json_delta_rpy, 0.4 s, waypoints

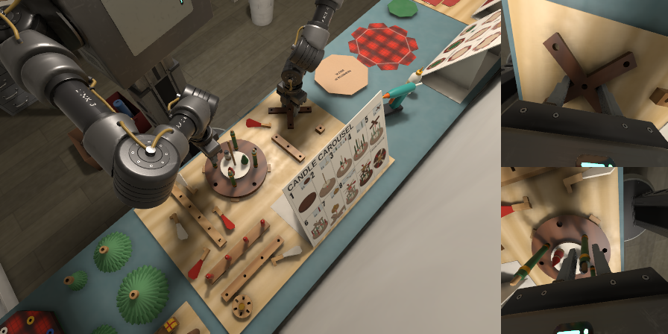R 320 -120 119, 0 0 -100, -99 12 0, 29. L 382 257 23, 0 0 -100, 99 -12 0, 53. Base. Camera 712 -303 877, -31 28 -91, 77 63 -7

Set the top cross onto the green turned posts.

{"right": {"position": {"x": 0.6, "y": -0.5, "z": 34.4}, "rotation": {"roll": -0.2, "pitch": -0.1, "yaw": 0.0}}, "left": {"position": {"x": -0.7, "y": -6.2, "z": 32.6}, "rotation": {"roll": 0.0, "pitch": 0.1, "yaw": -0.6}, "grip": 0.39}}
